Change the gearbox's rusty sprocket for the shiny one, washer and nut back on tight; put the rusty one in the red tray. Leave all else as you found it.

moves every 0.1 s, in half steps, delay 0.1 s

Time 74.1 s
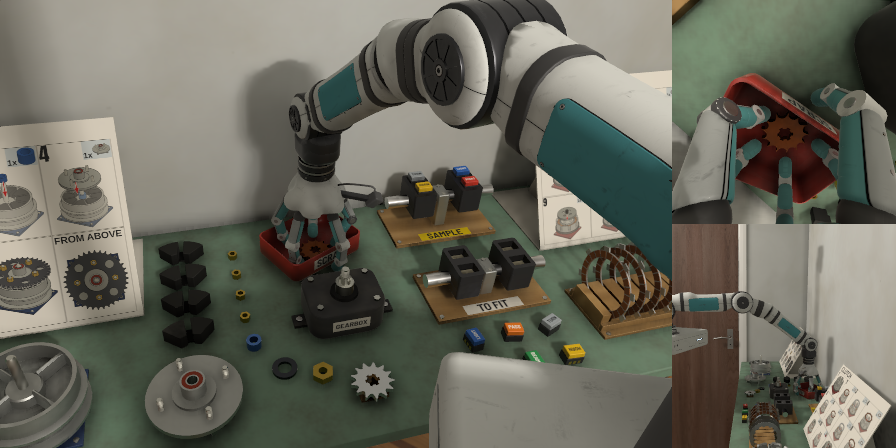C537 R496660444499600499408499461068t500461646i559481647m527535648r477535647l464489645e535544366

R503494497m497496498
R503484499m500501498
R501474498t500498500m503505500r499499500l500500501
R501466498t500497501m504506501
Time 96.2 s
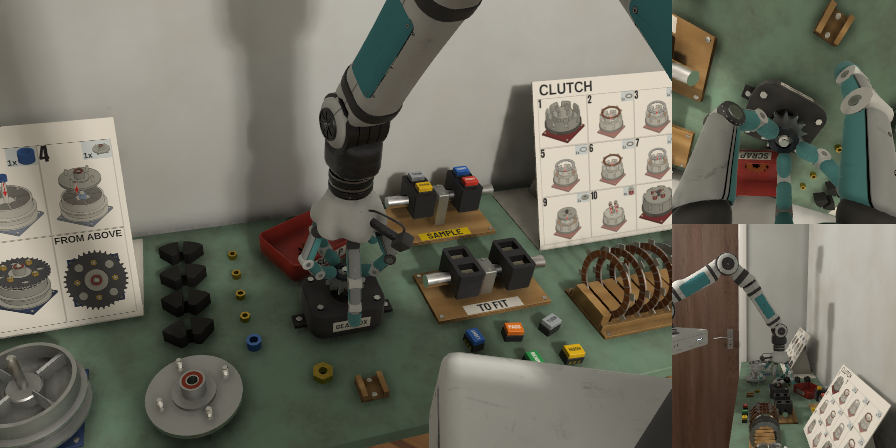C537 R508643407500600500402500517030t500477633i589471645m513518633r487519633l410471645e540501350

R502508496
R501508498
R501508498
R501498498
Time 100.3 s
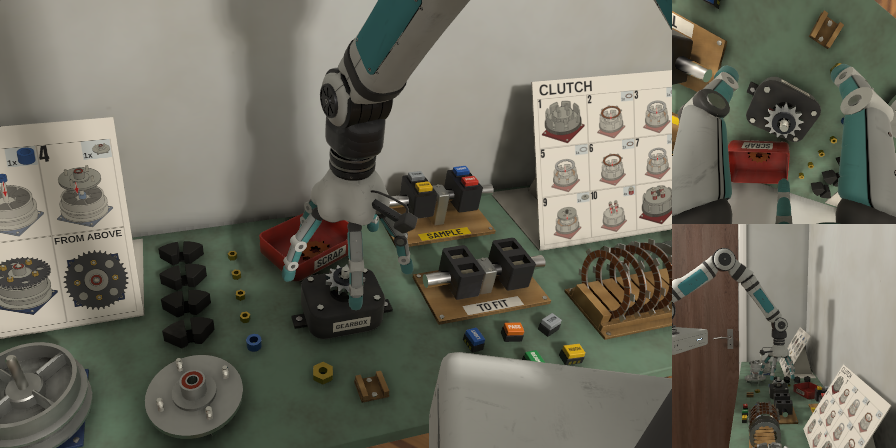C537 R508635407500600500402500517158t500411647i586472646m553572647r447572646l415472647e542497347

Ri500500501
R501498494500494500500t500507500i495502501m498497500r503497500l504501500
R499496487500488500500t500510500i492503500m496494500r505494500l507502500
R497496477500480500500t500511500i489504500m494492500r506491500l510503500
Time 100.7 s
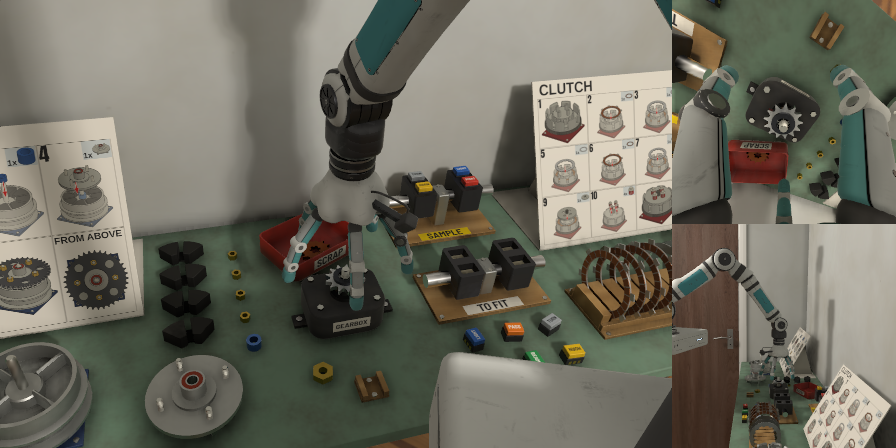C537 R508635407500600500401500514158t500414647i583473647m552571647r449571647l417473647e541497347

R495496467500474500500t500509500i490503500m494491500r506491500l510503500
R493496457500470500500t500507500i490503500m494491500r506491500l510503500
R491496450500468500500t500505500i490503500m493491500r506491500l510504500
R490498443500468500500t500505500i489503500m493491500r507491500l511504500
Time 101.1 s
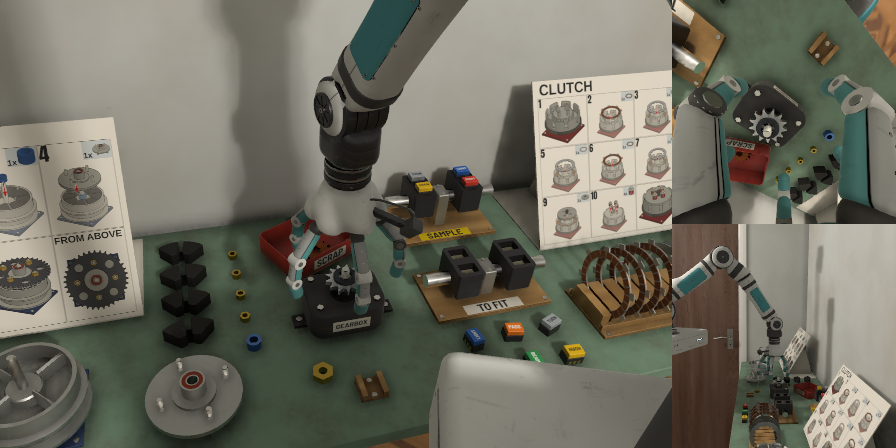C537 R507635399500600500400500495133t500425647i570477647m544560647r456560647l429477647e541494344

R488500438500466500500t500505500i489503500m493491500r507491500l511504500
R489506436500464500500t500507500i489504500m493491500r507491500l511503500
R490512439499462502500t500507500i489504500m493491500r507490500l511503500
R491526446499464502500t500508500i489504500m493491500r507490500l511504500
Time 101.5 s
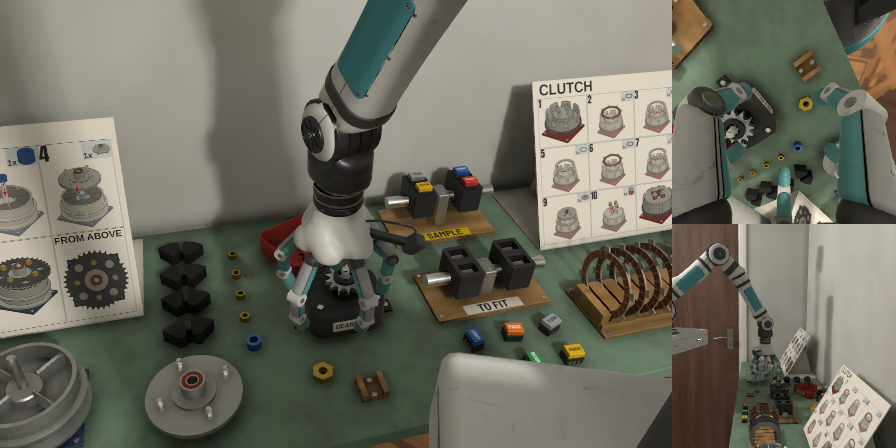C537 R504636387500600500405500469110t500432647i558481647m536550647r464549647l442481647e539490338

R492538455500466500500t500508500i489504500m493490500r507490500l511504500
R493546466500468500500t500509500i489504500m493490500r507490500l511504500
R499546478500470500500t500509500i488504500m493490500r507490500l511504500
R501540487500474500500t500509500i488503500m493490500r507490500l512504500
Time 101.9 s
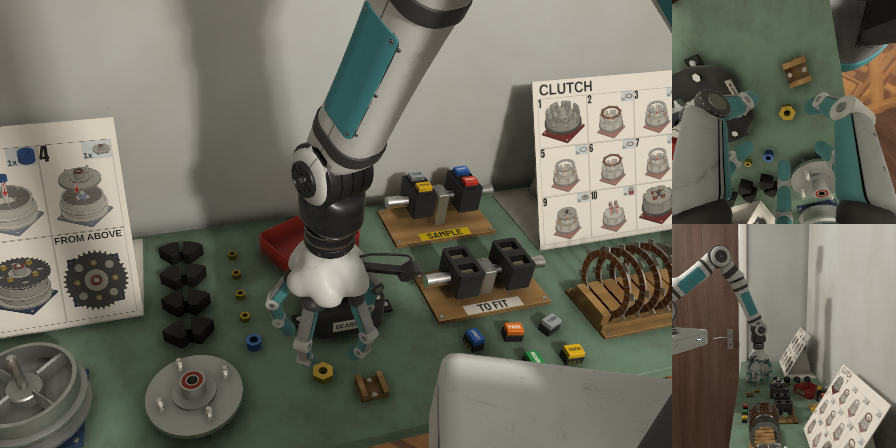C537 R502644378500600500416500446085t500442647i545486647m528539647r472538647l454485647e534493338

R501532494500478500500t500510500i488503500m493490500r507490500l512504500
R500524496500484500500t500511500i489503500m493490500r507491500l512504500
R501518498t500511500i495502500m497495500r503496500l505502500
R503512499t500511500i495502500m497496500r503496500l505502500
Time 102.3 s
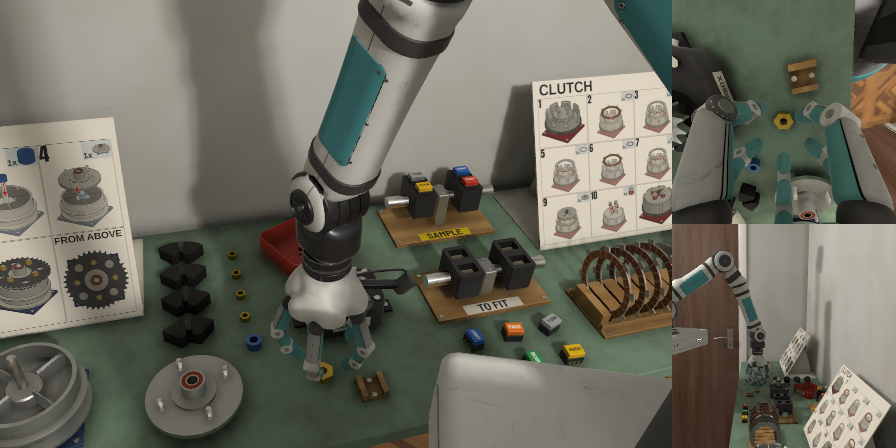C537 R502651377500600500425500434059t500455647i532489647m520527647r480527647l468490647e531497341

R503506499t500511500
Rt500502499i497501499m498498499r501498499l503500499
R501500498t500505498i493502497m495494497r504494497l508502497
Rt500503500i500500499m499499500r500499500l501500500
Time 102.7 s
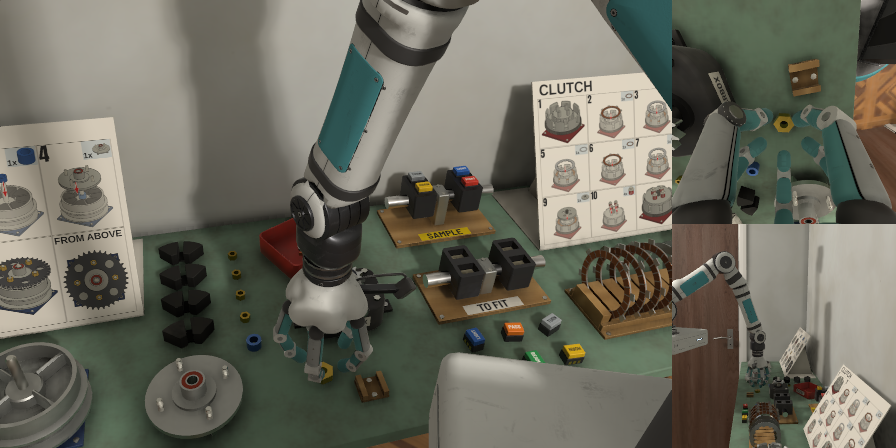C537 R502653377500600500424500435048t500464647i528491647m518525647r482524646l471491647e530499342

Ri501500501r500501501
Rt500503500
Ri497501499m498498499r502498499l503501499
Rt500502500i501500500m501501500r500501500l499500500
R502504496
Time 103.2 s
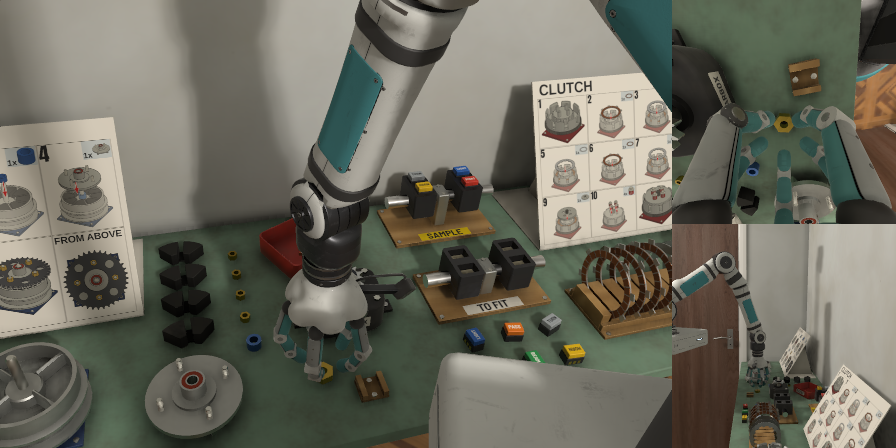C537 R502653377500600500424500435042t500469646i527491646m516523646r484523646l473491646e530499342

R502514496i502499501
R501524498
R501530498r499500500
R502528496
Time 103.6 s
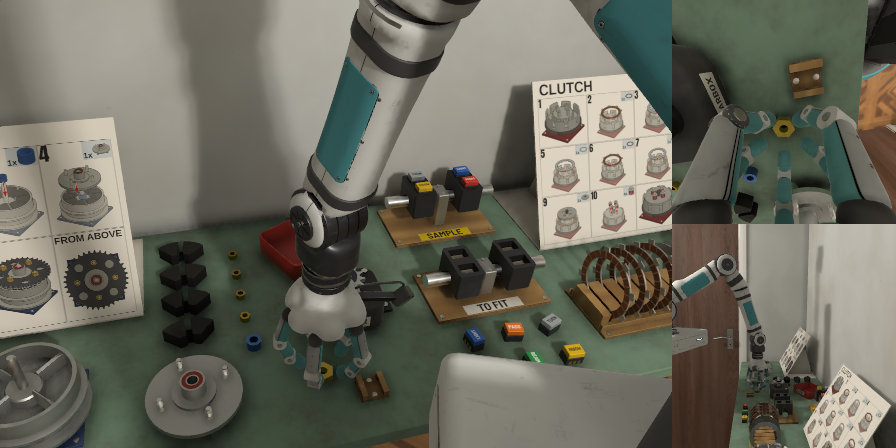C537 R502657377500600500424500435044t500470647i528491647m518524646r483524646l472491646e529501343

R502520496
R503512499
hold
R501500498
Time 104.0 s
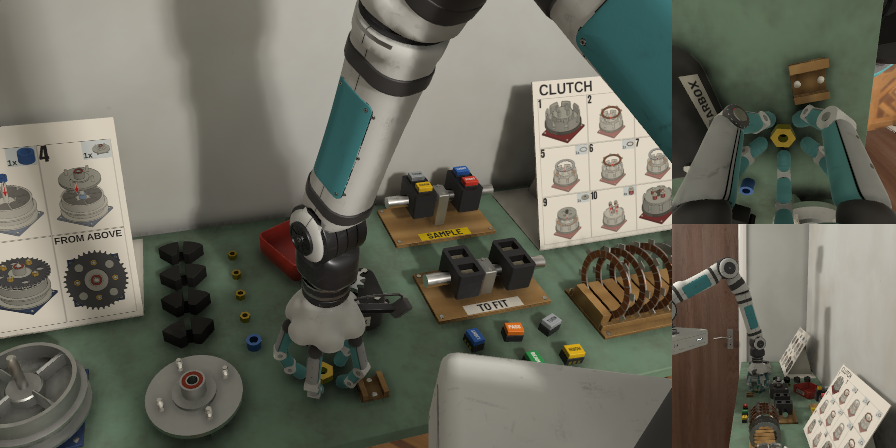C537 R502661377500600500424500435044t500470647i528491647m518524647r482524646l472491646e527505345

hold
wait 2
Rt500504500i496502500m498497500r502498500l503501500
Rt500507500i493503500m496495500r504495500l506502500
Rt500510500i490503500m494492500r506492500l510503500
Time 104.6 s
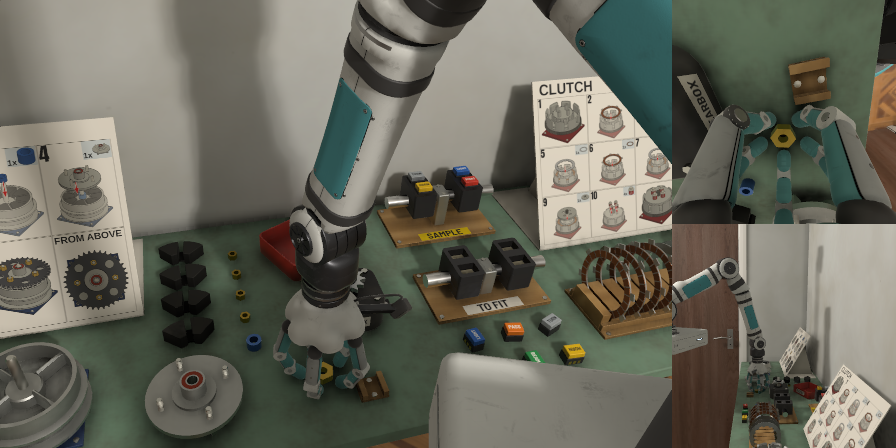C537 R502661377500600500424500435041t500472647i527491647m517523647r483523646l473491647e527505345

Rt500511500i489504500m493491500r507491500l511503500
Rt500502499i496501499m498497499r502498499l503501499
Rt500507496i489504494m494491494r506492494l510503494
Rt500513492i481506488m489484488r511485489l518506489
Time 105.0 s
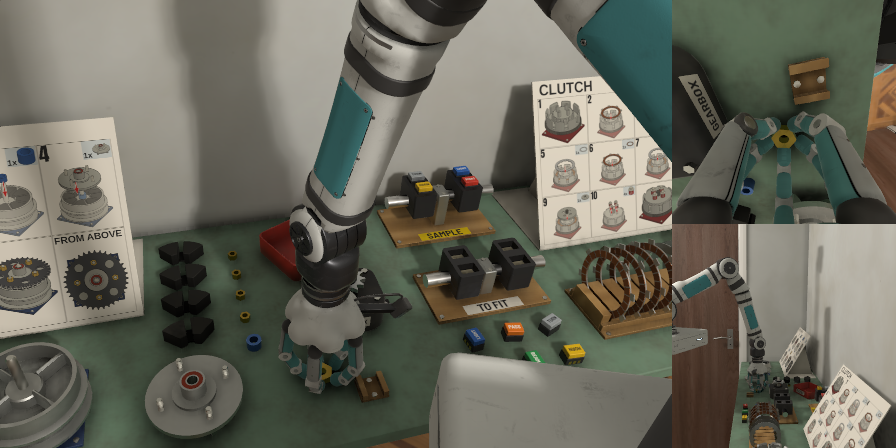C537 R502661377500600500424500435027t500479647i520493647m513518647r487518647l480493647e527505345

Rt500517490i477508485m486481485r514481486l522507486
Rt500516491i478507486m487482487r513482488l521507487
hold
Rr513483488l520507488
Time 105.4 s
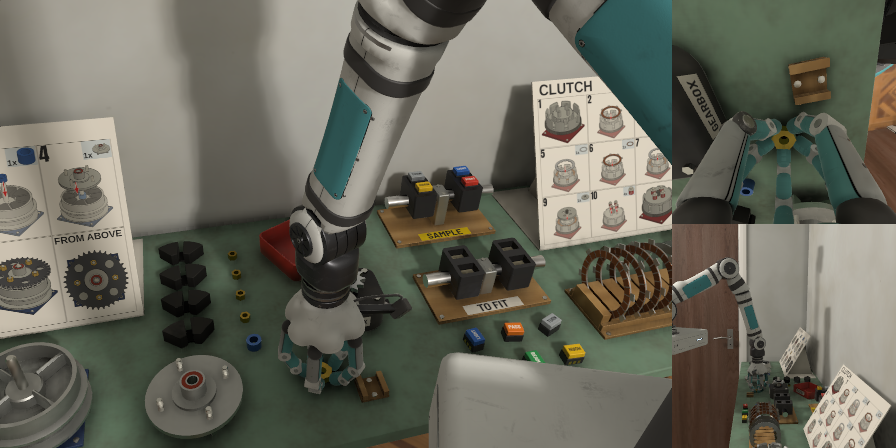C537 R502662377500600500424500435023t500481645i519494646m511517645r488516645l482494645e527506345

Rm488481487
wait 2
R503494499
R503488499
R501482498
R501472498500490500500
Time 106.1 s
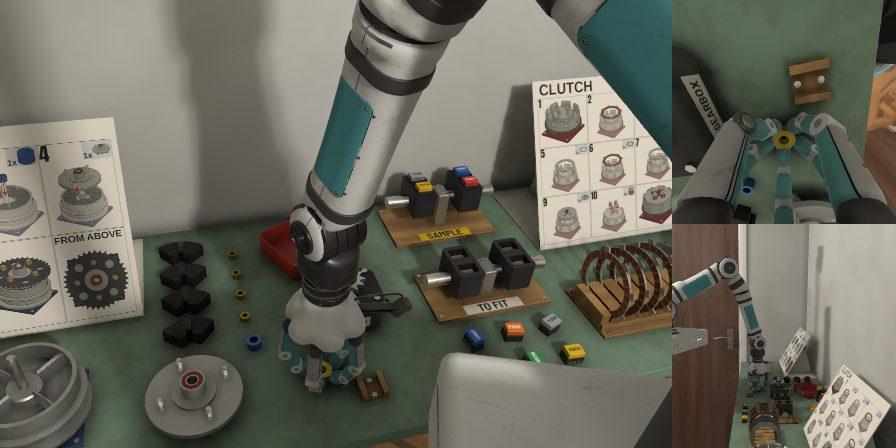C537 R502661377500600500424500435023t500481645i519494646m511517645r488516645l482494645e528505345

R503460499500476500500
R504442502500462500500
R504424506499454502500m489481488l519507488
R505414518499446502500
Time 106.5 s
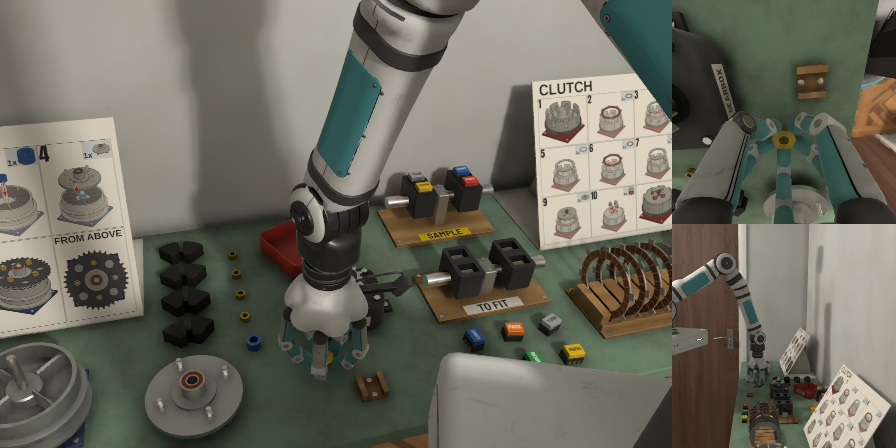C537 R502653378500600500436500423023t500481645i519494646m511517645r488516645l482494645e531499341

R510412531500440500500
R514426552500438500500
R519448572500438500500
R520474583500440500500
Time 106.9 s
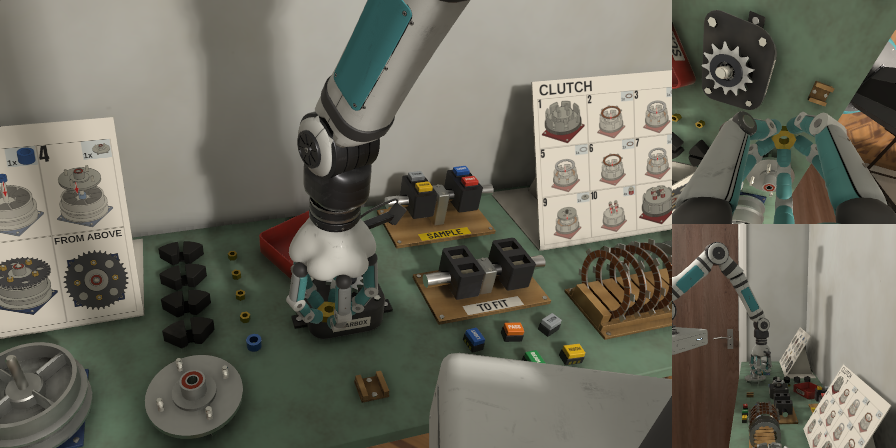C537 R503635385500600500473500404023t500481645i519494646m512516646r488516645l482494645e538489337

R520492588500442500500
R519504576502448501500
R516512557503456499500
R511514533503470499500
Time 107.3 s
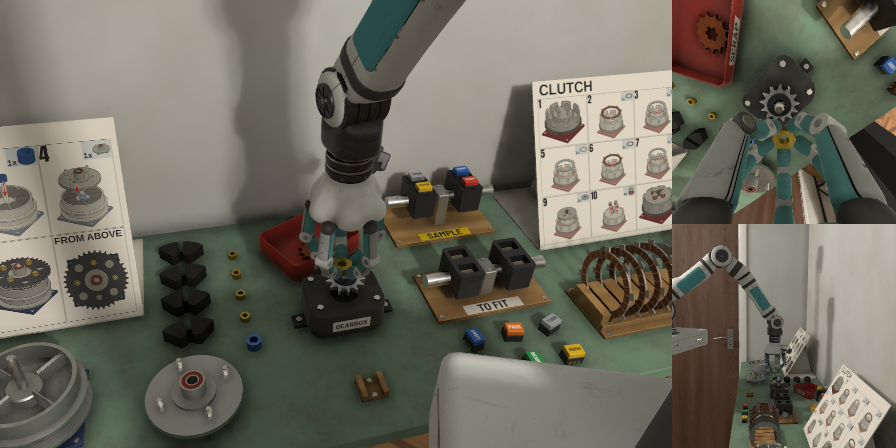C537 R507633403499600499515499401023t500481645i519494646m512516646r488516645l482494645e542494344

R505514513i478508485m489480487
R502510501
R502506496500500500500
R501502498
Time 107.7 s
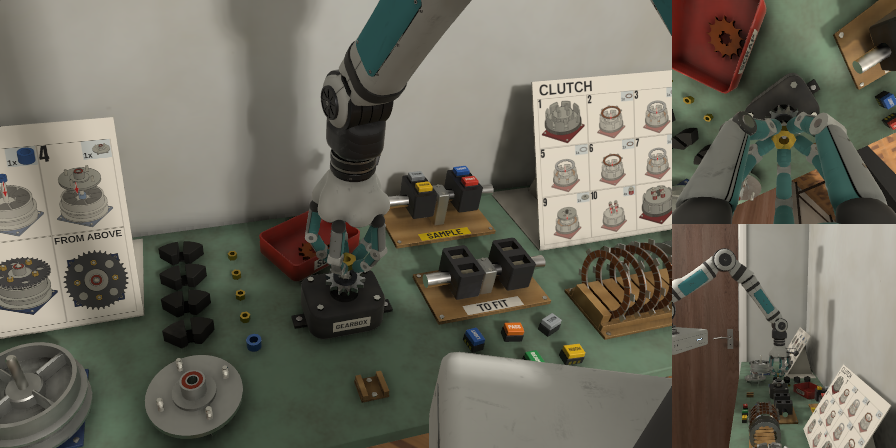C537 R509636408500600500529500404023t500481645i519494646m512516646r488516645l482494645e541497347

hold
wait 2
R502498496
R502502496
R501506498
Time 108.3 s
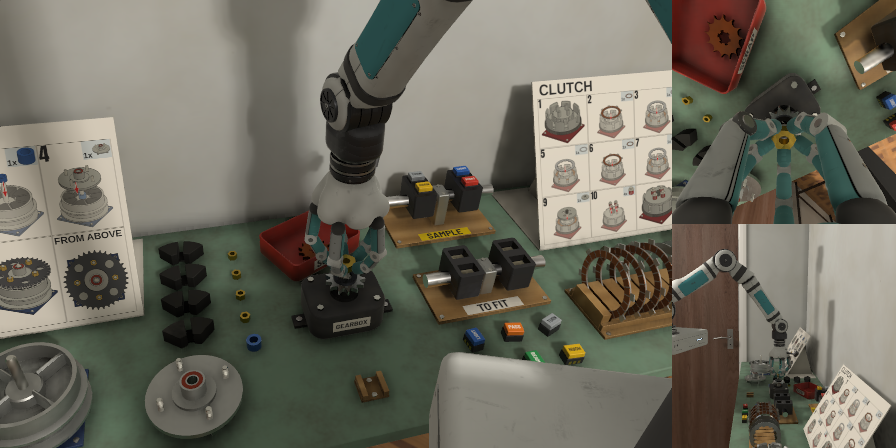C537 R509637407500600500529500404023t500481645i519494646m512516646r488516645l482494645e541498348

R501508498
R501506498
R503506497
R503504497
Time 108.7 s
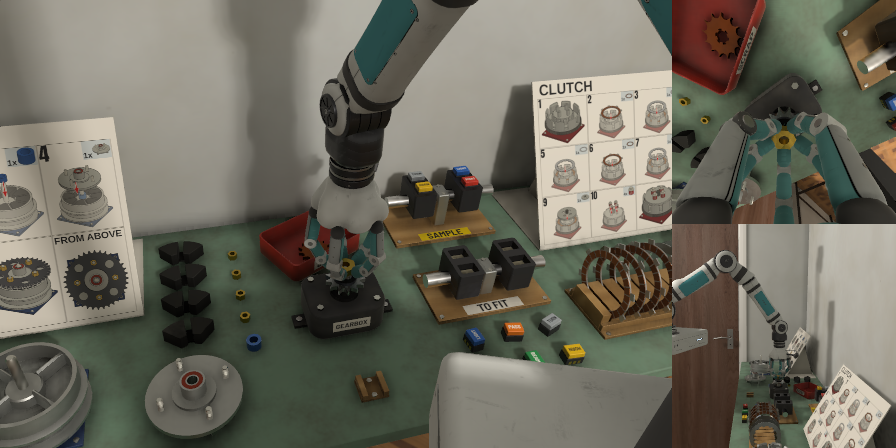C537 R508638407500600500529500404023t500481645i519494646m512516646r488516645l482494645e541499348

hold
R501498498
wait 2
R502498496502512501500
R502498496502526501500
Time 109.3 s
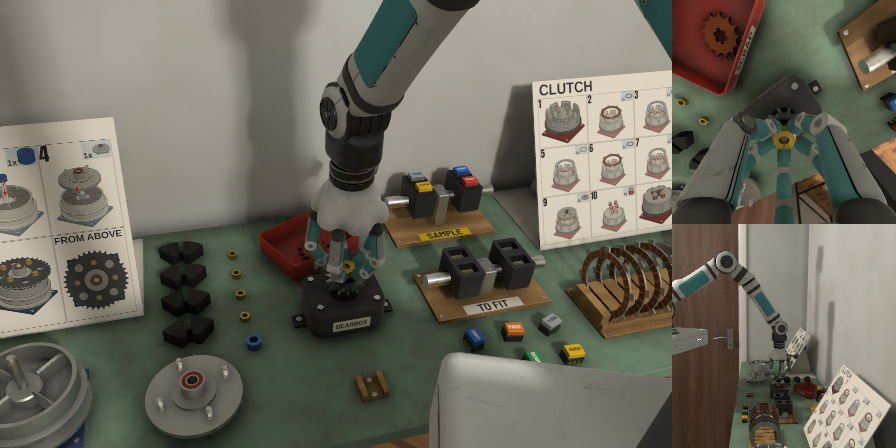C537 R509639407500600500529500404023t500481645i519494646m512516646r488516645l482494645e541499349

R502498496499544502500
R502498496499564502500
R502500496500584500500
R502500496500598500500
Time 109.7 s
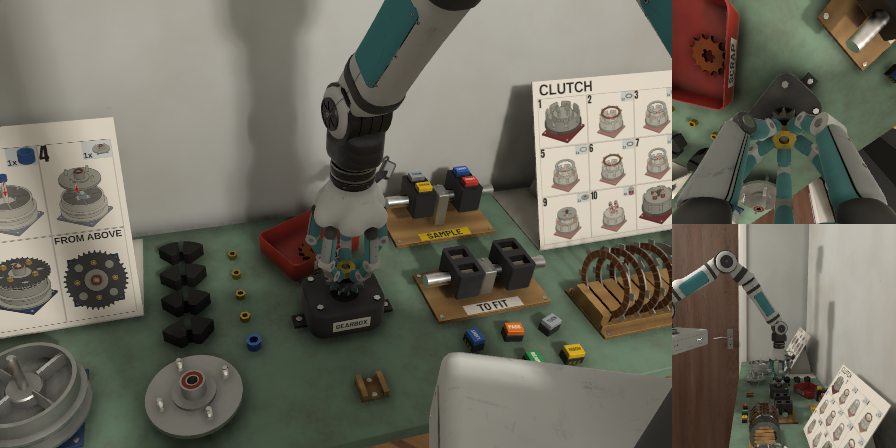C537 R509639407500600500497500400023t500481645i519494646m512516646r489516645l482494645e541499348

R502498496500604500500
R502498496500606500500
R502500496499606502500
R501498498499606502500
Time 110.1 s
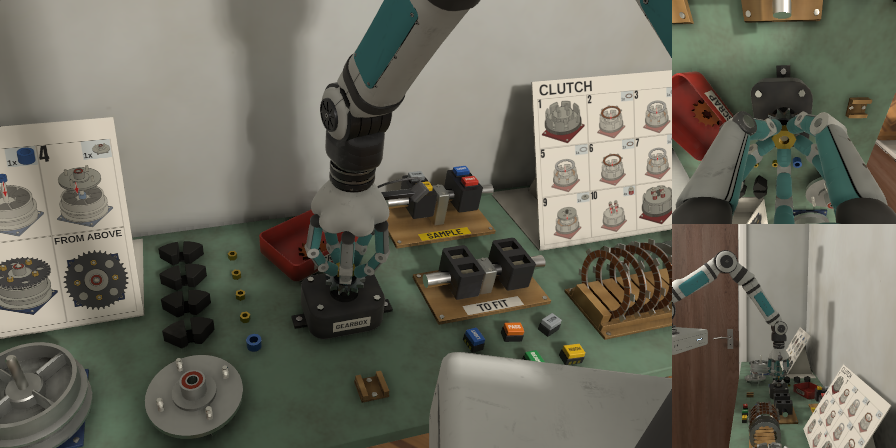C537 R509639407500600500430500429023t500481645i519494646m512516646r489516645l482494645e541499348

R501498498500608500500
R501500498500608500500
R501498498500606500500
R501498498500606500500
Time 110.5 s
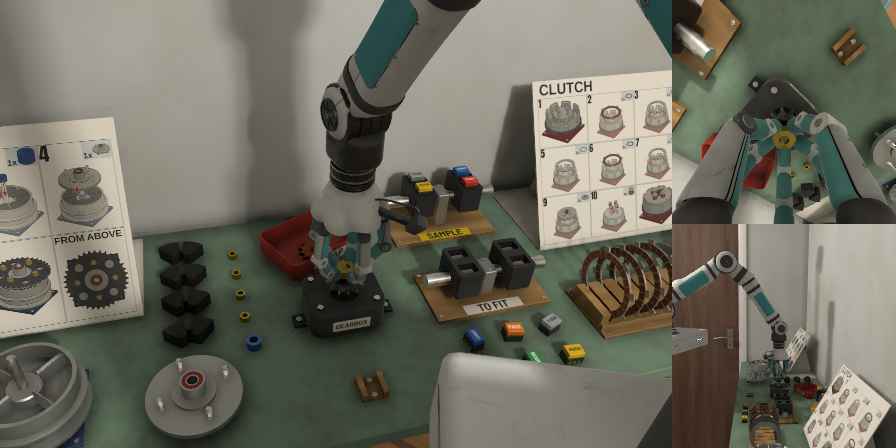C537 R509639407500600500400500500023t500481645i519494646m512516646r489516645l482494645e541499349

R501500498500606500500
R501498498502606501500
R501498498502606501500m489480487r513484489l518506490
R503500499500606500500
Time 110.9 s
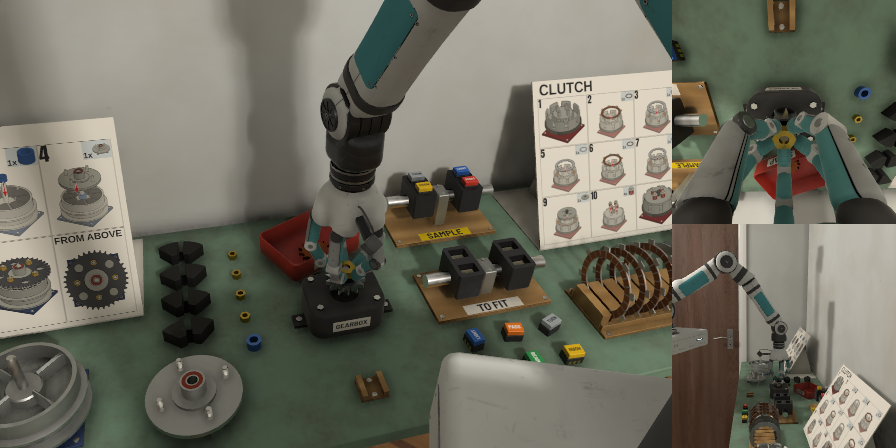C537 R509639407500600500429500571023t500481645i519494646m512516646r489516645l482494645e541499348

R503500499500606500500
R503500499500606500500
R503500499500608500500
R503500499500608500500
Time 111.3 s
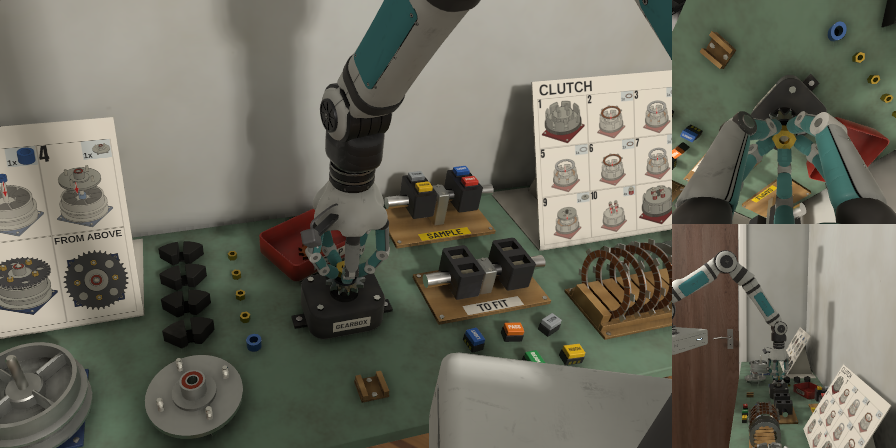C537 R509639407500600500500500600023t500481646i519493646m512516646r489516645l482494645e541499348

R503500499500606500500
R503500499500606500500
R503500499500606500500
R503500499500606500500
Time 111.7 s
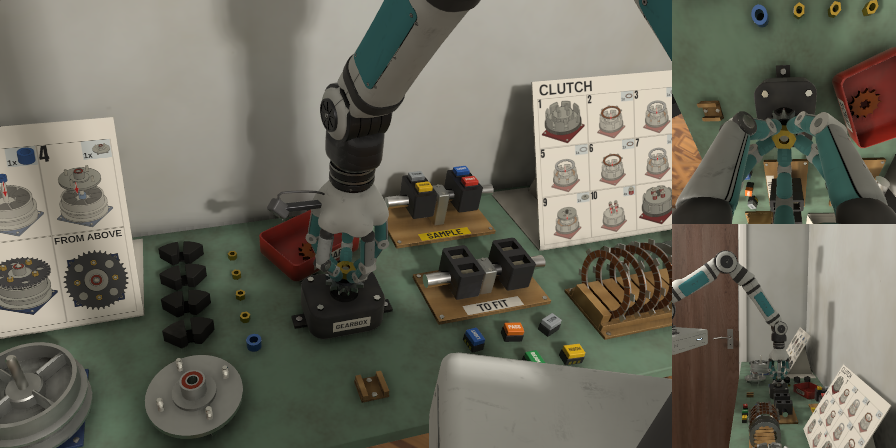C537 R508639407500600500571500570023t500481646i519493646m512516646r489516645l482494645e541499349

R503500499500606500500
R503500497500606500500i477510485r512483488l518506489
R503500497500606500500
R503500497500606500500
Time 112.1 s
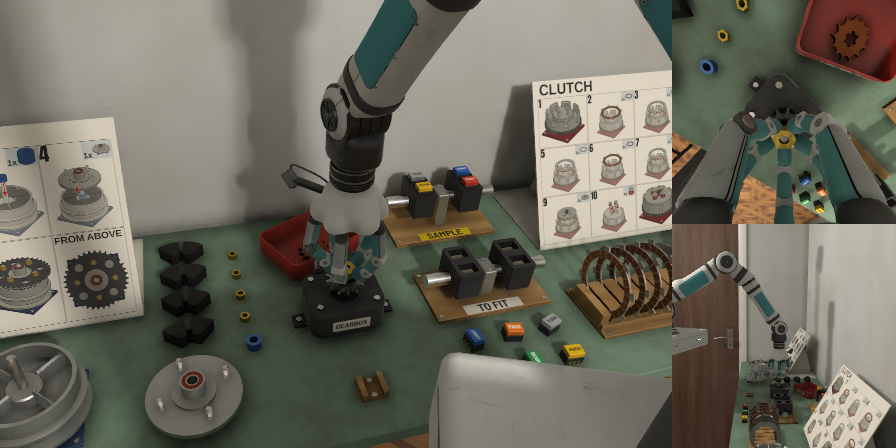C537 R508640407499600500600501500023t500481646i519494646m512516646r489516645l482494645e541499349

R503500497500606500500
R503500497500600500500
R503498497498564499500
hold
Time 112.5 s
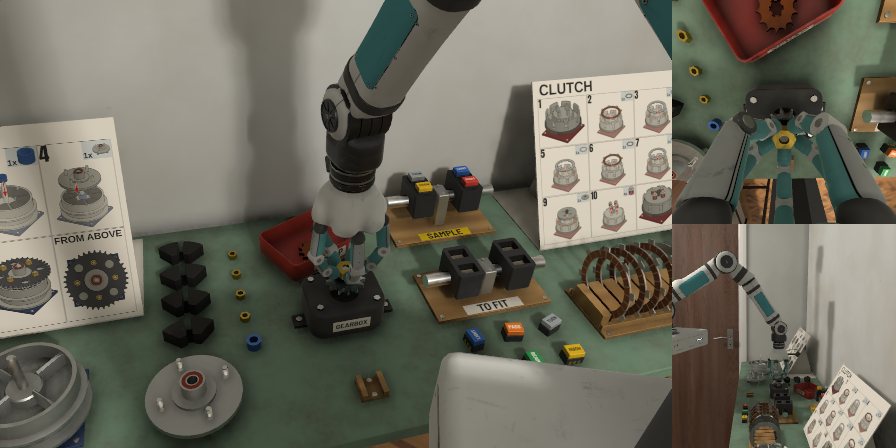C537 R508640407499600500571501430023t500481646i519494646m512516646r489516645l482494645e541499349

R503500497500504500500
hold
hold
R502500496500498500500t501511494i482507490m491485490r509487491l514504492
